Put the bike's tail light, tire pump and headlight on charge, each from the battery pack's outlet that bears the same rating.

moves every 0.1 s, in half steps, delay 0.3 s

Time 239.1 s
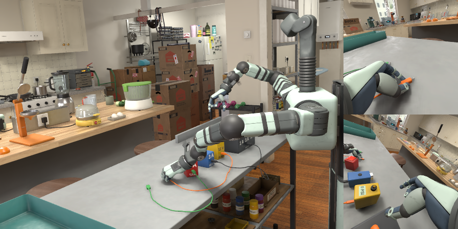C511 R554584683495593463401500513043t512501604i513577606m505537562r491534556e645551713 L484640595469577556588500548000t514471603i514452604m505463555r492466550e547569526

L502498499t499495499i501505499
Lt499496499i501504499
L502496499r500499499
L502490499t500494499i501506499
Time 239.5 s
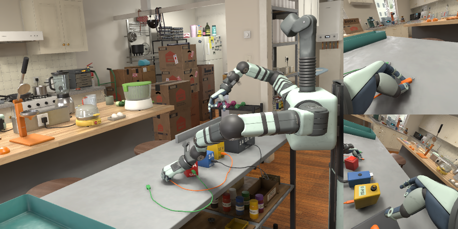C511 R554584683495593463401500513043t512501604i513577606m505537562r491534556e645551713 L484639595469577556587500548001t514471603i514451604m505463553r492465548e548569526

L503480498r500499499
L509470491502504499500
L518462484500508500500t500493498i500508497
L532460472500514500500
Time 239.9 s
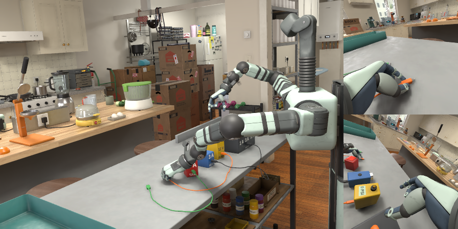C511 R554584683495593463401500513043t512501604i513577606m505537562r491534556e645551713 L484638595469577556588500548002t513471604i514451605m505463553r492464547e548568525

L545460463500520500500
L553462454500526500500t501491497i501508497e533482412
L558464451500530500500
L563468457500530500500t502490497i502510497
